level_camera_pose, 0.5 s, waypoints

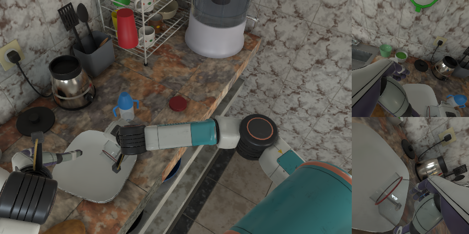R -146 806 522, 18 94 29, -81 -3 59, 75, tips 16 2 123, 21 95 122, 4 89 123, -12 91 119, -28 88 105. L -256 576 342, 31 64 70, 95 -26 -18, 93, tips 15 10 122, 21 -103 119, 4 -105 123, -13 -106 119, -28 -101 98. Camera 886, 3 79 62, 100 -4 0
R464702380518594529419497559075t500500500i500500500m500500500r500500500l500500500 L436644335531564570595474482093t500500500i500500500m500500500r500500500l500500500

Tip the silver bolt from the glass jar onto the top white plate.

R463701380491582556421460545059t501552484i500480502m500485498r500493500l500497501
